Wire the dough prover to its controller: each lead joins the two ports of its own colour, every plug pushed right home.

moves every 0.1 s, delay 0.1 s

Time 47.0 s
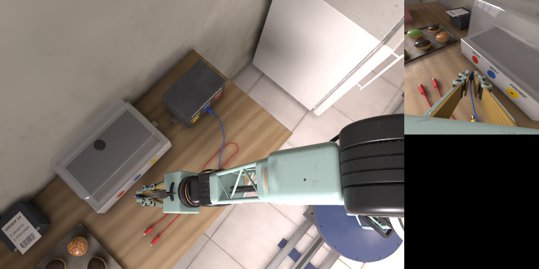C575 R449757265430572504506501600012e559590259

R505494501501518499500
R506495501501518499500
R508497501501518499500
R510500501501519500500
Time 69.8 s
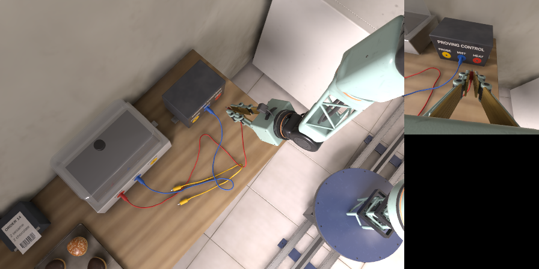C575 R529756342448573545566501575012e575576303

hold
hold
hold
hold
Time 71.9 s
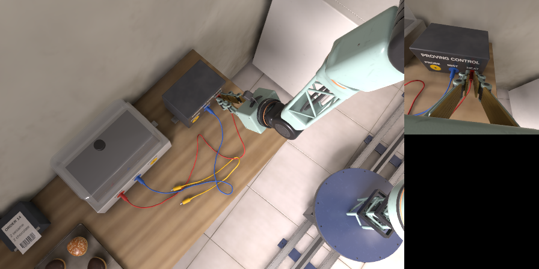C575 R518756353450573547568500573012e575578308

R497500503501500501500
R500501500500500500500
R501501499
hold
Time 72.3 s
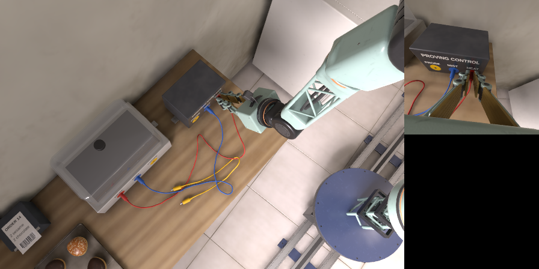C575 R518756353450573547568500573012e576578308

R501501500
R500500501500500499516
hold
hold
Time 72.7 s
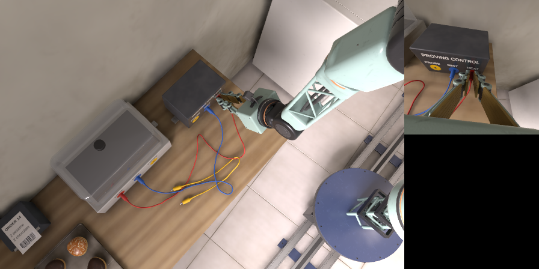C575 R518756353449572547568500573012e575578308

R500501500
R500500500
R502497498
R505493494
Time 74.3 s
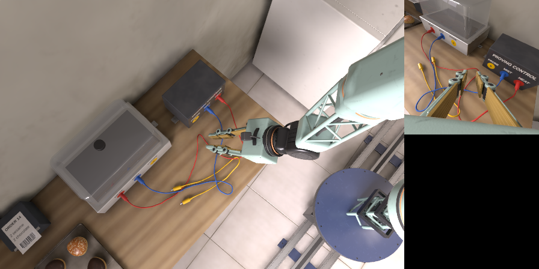C575 R508748307433573514519499598028e576569292

R481501454498479500500
R481501453498479500500
R482502453498479500500
R481502454499478500500
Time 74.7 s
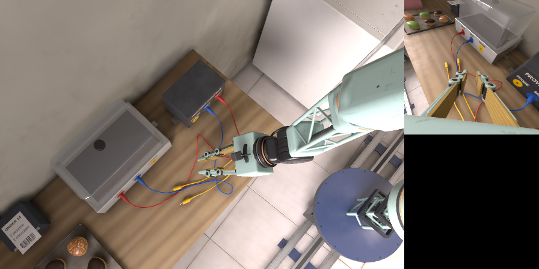C575 R500749284433574491486499599028e574570287

R483504458499479500500
R486505464498481500500
R490504475498485500500
R494503485499490500500
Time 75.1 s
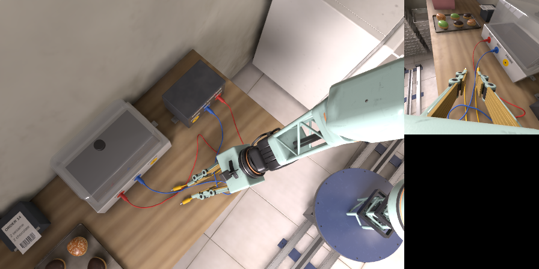C575 R493750267439575474460499592028e572573284

R497502494499495500500
hold
R500500500
hold
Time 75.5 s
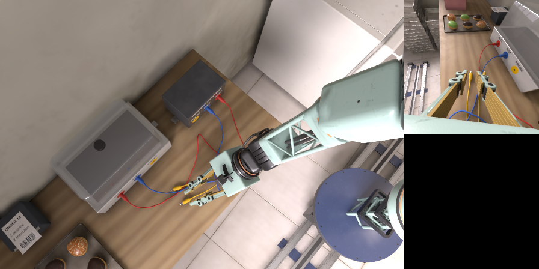C575 R492751265441575470454500589028e571573285

R500500500
hold
R498504500
R496511498
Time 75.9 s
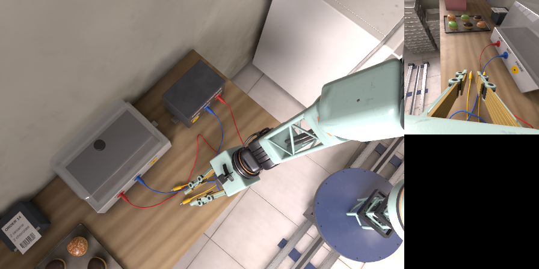C575 R492751265441574469454500589028e571574285

R494518496
R492521496
R492521496
R494518497
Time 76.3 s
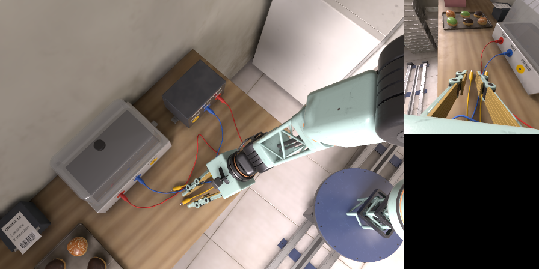C575 R489760263441574469454500589028e566582284

R497511498500500500493
R498505499
R499502499
hold
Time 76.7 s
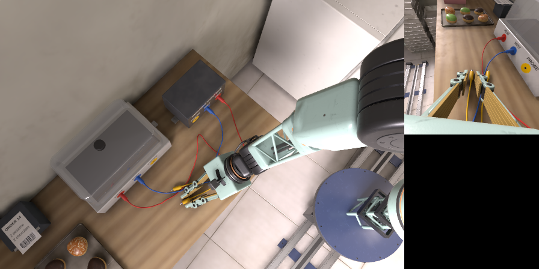C575 R488763263441574469454500589021e564585284

hold
R500500500
R500500500500500500479
hold
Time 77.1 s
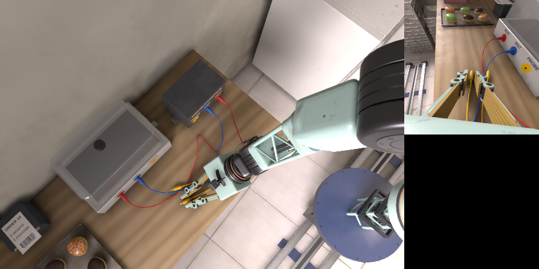C575 R488763262441574469454500589013e564585284

hold
hold
R500498501
R500495501500501500500
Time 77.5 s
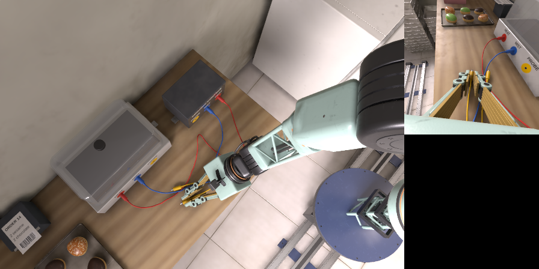C575 R488763262441574469454500589012e564585284

R501490503500504500500
R502483506500509500500
R504478512501514500500
R507476518501517500500
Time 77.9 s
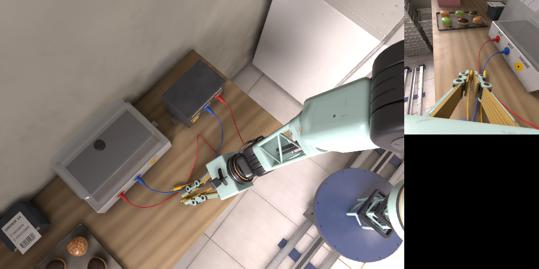C575 R489756265437574476465501594012e568579281

R508479525501518500500
R510485530501519500500
R511491533501519500500
R512496535501519499500
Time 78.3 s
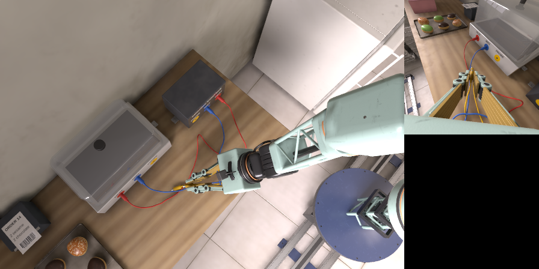C575 R492750276433574491487501599012e572572280

R512499535501519499500
R513500535501519500500
R512501535502519500500
R512501536502520499500
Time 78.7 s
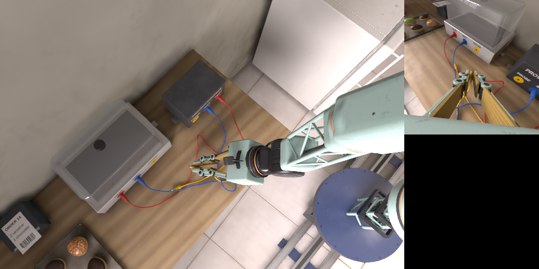C575 R497749290433574508514502599012e573570280

R513503535502520499500
R513504535502520499500
R512507534502519499500
R512510534502519499500
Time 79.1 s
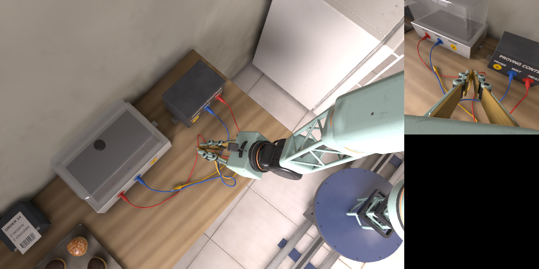C575 R503751307439575527543501590012e572571281

R512511531502519500500
R510513527502519500500
R507511521502516499500
R505508513501511499500
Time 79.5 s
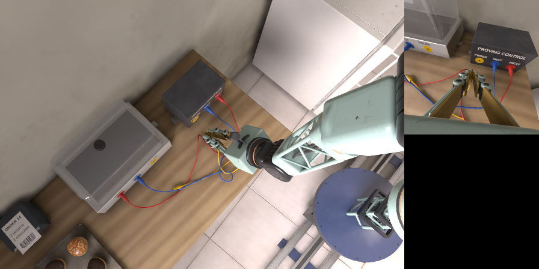C575 R507755319448574542564501577012e569576280

R503504507501507500500
R501502503501503500500
hold
hold
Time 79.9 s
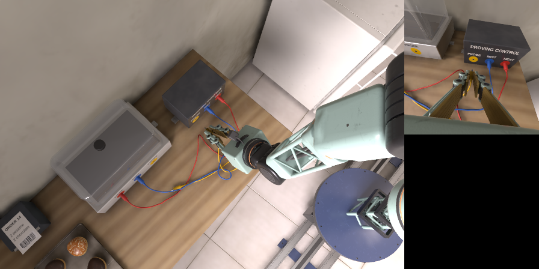C575 R508757321451574546568500573012e568577279

hold
R495500505
R489499510
R486500514
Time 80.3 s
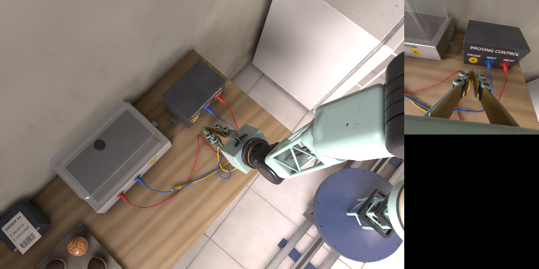C575 R506756322451574546568500573012e568577279

R486499514
R488499513
R490500510
R492500507
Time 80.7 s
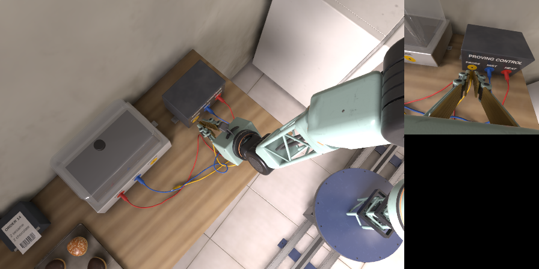C575 R500756328451575546568500573012e568579284

R493499506
R493499507501500501500
R492499508501500502500
R492499508502500502500
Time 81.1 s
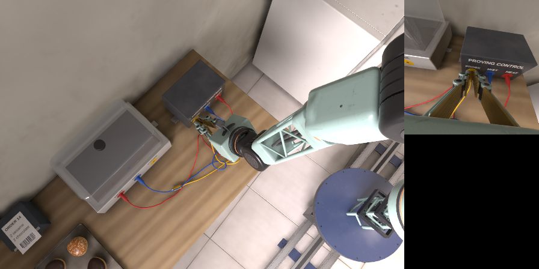C575 R498756330451574546568500573012e568579285

R492499508502500502500
hold
hold
hold
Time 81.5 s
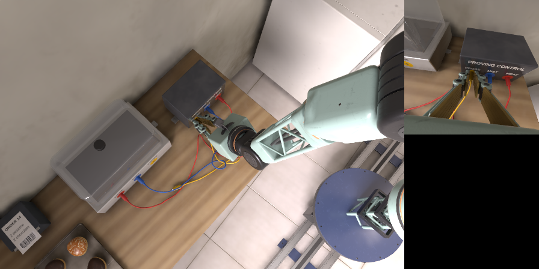C575 R497756330451574546568500573012e568580286

R497500503501500501500
R500500500500500500500
R501500500
R501500500
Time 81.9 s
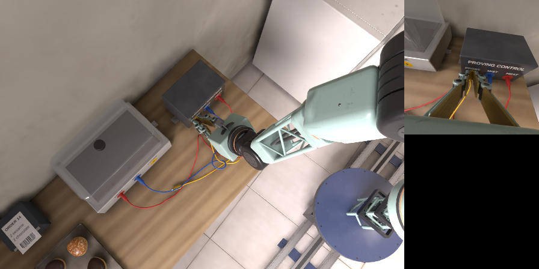C575 R497756330451574546568500573012e568579286

hold
R500500501499500499515
hold
R500500501500500500500
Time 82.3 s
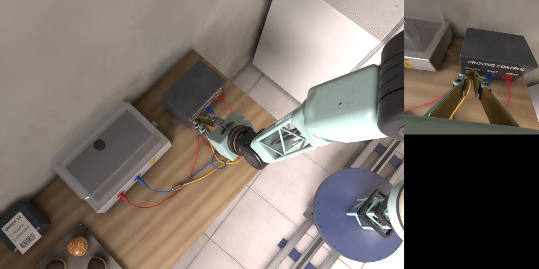C575 R497756330451575545568500573013e568579286

R499500501
R499500501
R501498499
R503495497
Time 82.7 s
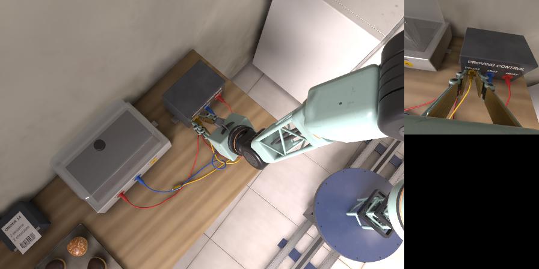C575 R497756330451574545568500573028e568579286

R506490491500498500500
R507487485500496500500
R505486477500491500500
R500488470500485500500
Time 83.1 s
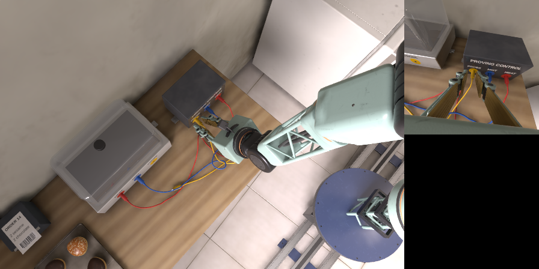C575 R500751324448574542563500578028e571573283

R495492467500482500500
R491496466500480500500
R488499465499480500500
R487500465499480500500
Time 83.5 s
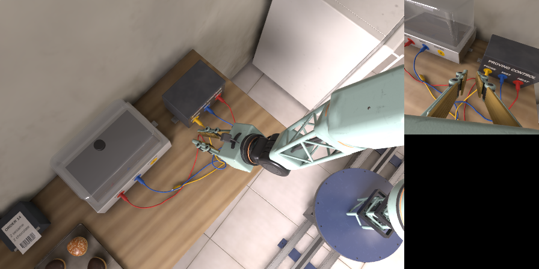C575 R498749311439574530543499590028e573571282

R486500465499479500500
R486500466498479500500
R487500466498479500500
R487501466498479501500
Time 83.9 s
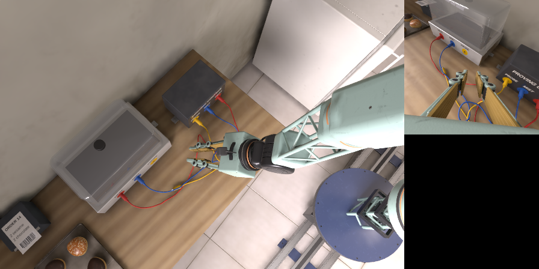C575 R492748297434574512516499599028e573570282

R487502465498479501500
R487503466498479501500
R488504469498479500500
R491505475498481500500
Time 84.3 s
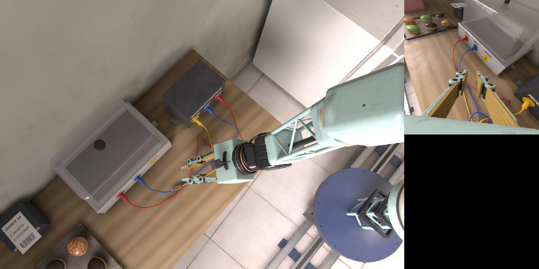C575 R486750280434574490483499599028e572573283

R493504483498485501500
R496503489499490501500
R498501495499494500500
hold
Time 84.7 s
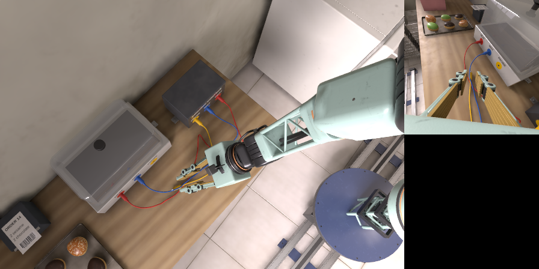C575 R484751275436574479469499595028e571575286

hold
hold
hold
hold
R494505498500498500490
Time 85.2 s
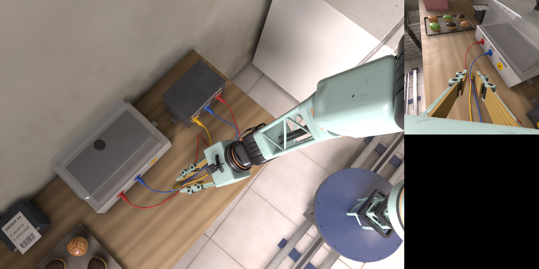C575 R484751275436574478468500595028e571575286

R488511495500496499500
R484516493501495497500
R485516493501494497500
R489513495501496498500
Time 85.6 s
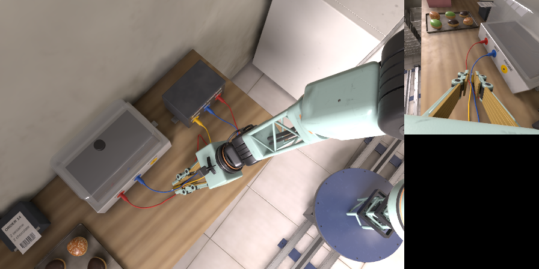C575 R479757272440576474461500592018e567581286

R494510498
R498505498500499500500
R500503500
hold
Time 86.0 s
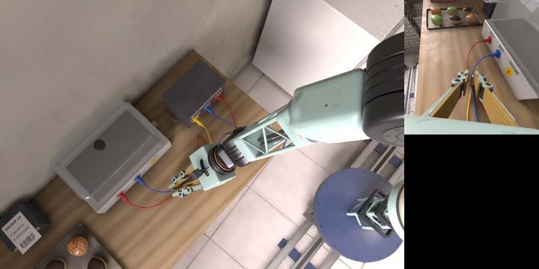C575 R477760271442577473459500591018e566583286

hold
hold
R500500500500500500482
hold
hold
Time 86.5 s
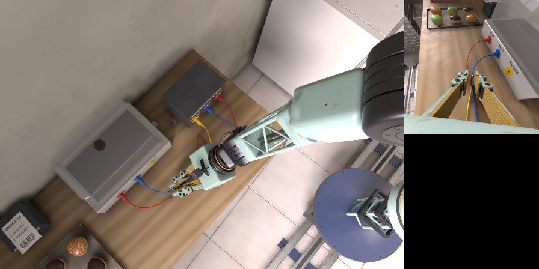C575 R477760272442577473459500591015e566584286

hold
hold
hold
R500500500500501500500
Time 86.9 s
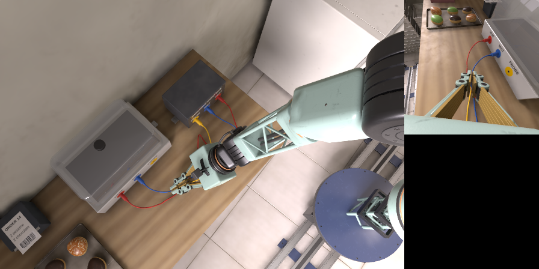C575 R477760272442577473459500591002e566584286

R499499498500503500500
R499498494500506500500
R498498488501511500500
R497499484501516500500
